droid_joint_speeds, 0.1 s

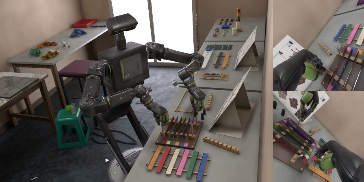R joints 73 43 -83 122 43 -71 50, 458 -94 140, 8 -9 -99, 87 50 2, 10, tips 15 35 125, 24 59 125, 6 59 125, -10 40 66, -21 39 59. L joints 65 43 -71 113 41 -79 68, 514 142 145, 2 -6 -100, -100 -1 -2, 9, tips 15 -32 124, 24 -57 126, 7 -56 126, -11 -43 56, -22 -42 51. Torso joints 420. Base. Camera 1526 -943 1051, -74 50 -45, 60 79 -13

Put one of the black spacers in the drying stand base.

[0.00, 0.00, 0.00, 0.00, 0.00, 0.00, 0.00, 0.91, 0.000, 0.000, 0.000, 0.000, 0.000, 0.000, 0.000, 0.000, 0.000, 0.000, 0.000, 0.000, 0.000, 0.000, 0.000, -0.05, 0.03, -0.30, -0.04, -0.22, 0.27, 0.07, 1.00, 0.000, 0.000, 0.000, 0.000, 0.000, 0.000, 0.000, 0.000, 0.000, 0.000, 0.000, 0.000, 0.000, 0.000, 0.000, 0.000, 0.000, 0.000, 0.00]
